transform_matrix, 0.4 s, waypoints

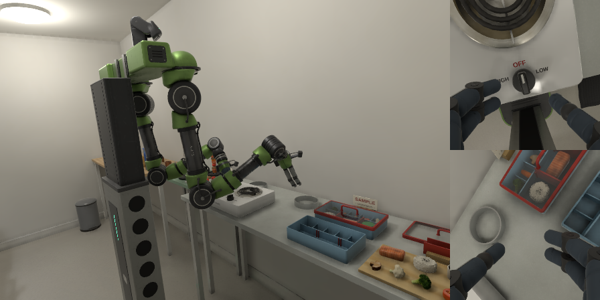R 522 -379 1062, 44 -16 -88, -73 -64 -25, 46, tips 0 -32 145, 12 31 147, -12 30 146. L 375 -61 994, 8 -7 -99, -33 -94 4, 56, tips 0 37 145, 12 -36 147, -12 -36 147. Base. Camera -403 -1064 1429, 60 78 -18, 78 -62 -9
right matrix: 0.521 -0.729 0.444 0.522 -0.754 -0.637 -0.161 -0.379 0.400 -0.251 -0.881 1.062; gripper: 0.046; thumb: 0.000 -0.032 0.145; index: 0.012 0.031 0.147; middle: -0.012 0.030 0.146
left matrix: 0.941 -0.330 0.076 0.375 -0.325 -0.943 -0.070 -0.061 0.095 0.041 -0.995 0.994; gripper: 0.056; thumb: 0.000 0.037 0.145; index: 0.012 -0.036 0.147; middle: -0.012 -0.036 0.147
base: 0.000 0.000 0.000

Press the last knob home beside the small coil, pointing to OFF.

right matrix: 0.520 -0.729 0.445 0.521 -0.754 -0.637 -0.162 -0.377 0.401 -0.251 -0.881 1.063; index: 0.012 0.031 0.146
left matrix: 0.889 -0.354 0.290 0.357 -0.274 -0.919 -0.284 -0.044 0.367 0.173 -0.914 1.062; gripper: 0.059; thumb: 0.000 0.039 0.145; index: 0.012 -0.038 0.147; middle: -0.012 -0.038 0.147
